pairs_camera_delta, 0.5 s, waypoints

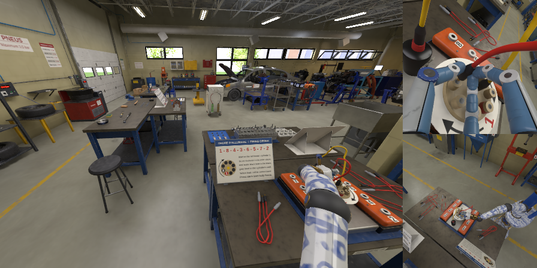R 739 232 769, 89 18 43, 34 37 -86, 8, tips 0 -16 147, 7 9 142, -5 8 142. Base. Camera 752, 0 -89 -46

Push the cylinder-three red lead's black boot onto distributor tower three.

position x=+0 y=+10 z=+4 rotation rx=-0.8 ry=-0.6 rz=+1.1 grip=+2 thumb thumb_x=+0 thumb_y=+27 thumb_z=-17 index index_x=-19 index_y=-16 index_z=-17 middle middle_x=+17 middle_y=-16 middle_z=-15 | base forward=+0 left=+0 turn_left=+0.0
